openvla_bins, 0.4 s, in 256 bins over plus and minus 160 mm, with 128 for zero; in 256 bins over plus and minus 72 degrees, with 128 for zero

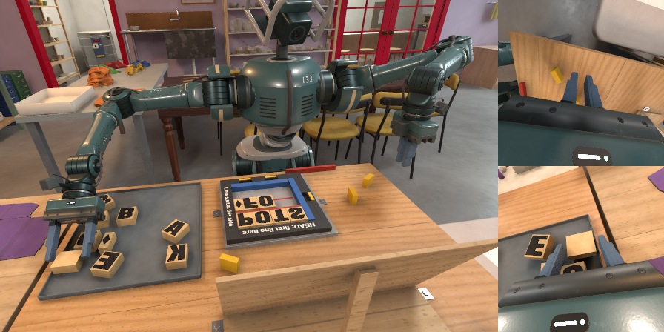R -389 189 596, 10 90 -43, -99 7 -8, 62. L 417 -17 745, 3 87 50, 15 49 -86, 14. Base. Camera 482, -2 -87 -50

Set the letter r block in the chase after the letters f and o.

128 128 128 128 128 128 100 128 128 128 128 128 128 32 128 128 128
